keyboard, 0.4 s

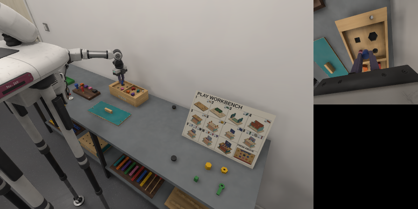R -306 697 1243, 0 100 -1, 62 1 78, 19. Base. Camera 1651, -2 61 80, 100 3 0

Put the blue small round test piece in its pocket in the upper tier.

> d33 f8 w9 e1 x10
